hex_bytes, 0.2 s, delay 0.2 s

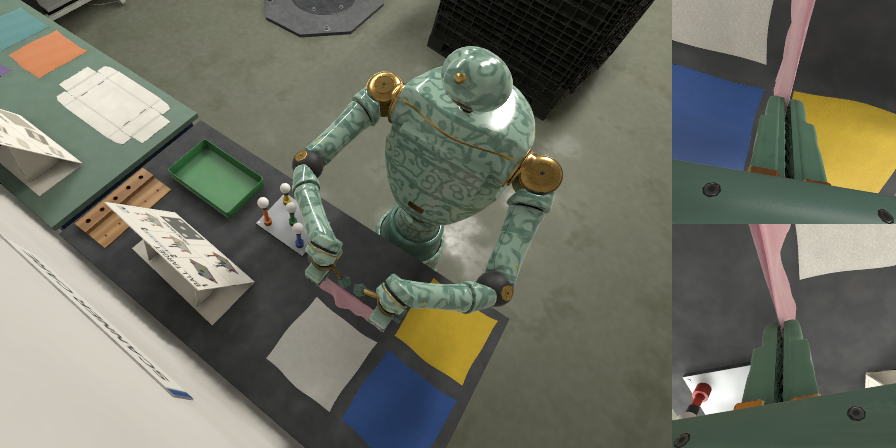R 5 1029 381, 1 100 2, -59 2 -81, 2. L 171 1028 261, 0 100 0, 60 0 80, 2. Base. Camera 1227, 3 88 47, 100 -4 0

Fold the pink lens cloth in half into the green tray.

800800800800800800FE7800800800800800800FF7800800800
